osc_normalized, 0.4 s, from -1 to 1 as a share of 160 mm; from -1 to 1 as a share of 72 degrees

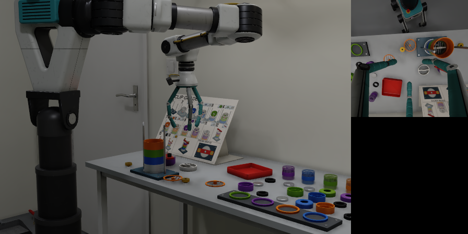R 489 -207 1003, 1 0 -100, 80 60 1, 83, tips 0 -48 199, 42 24 200, -42 24 200. Base. Camera -1041 -951 1283, 88 45 -14, 46 -89 -1

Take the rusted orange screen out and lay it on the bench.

[-0.277, 0.133, -0.153, -0.002, 0.000, 0.247, 0.04, 0.000, 0.000, 0.000, 0.000, 0.000, 0.000, 0.000, 0.000, 0.000, 0.000, 0.000, 0.000]
